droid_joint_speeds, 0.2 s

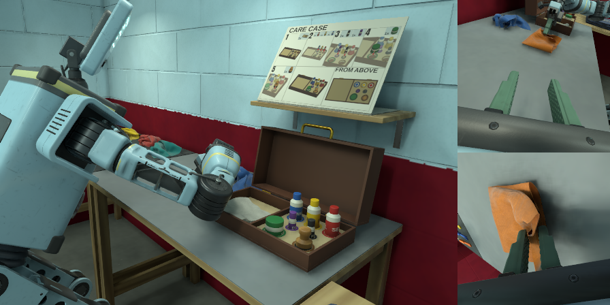R joints 83 46 -55 104 -86 69 47, 510 -133 37, 2 66 -75, -2 -75 -66, 15. L joints 108 89 -96 108 -11 53 -103, 442 319 123, 25 -94 -25, -97 -26 -1, 41. Torso joints 353. Base. Camera -246 -1086 477, 67 70 -25, 72 -69 3

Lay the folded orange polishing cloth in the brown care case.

[0.12, 0.13, 0.02, 0.05, 0.04, 0.20, 0.04, 0.84, 0.00, 0.00, 0.00, 0.00, 0.00, 0.00, 0.00, 0.62, 0.000, 0.000, 0.000, 0.00]
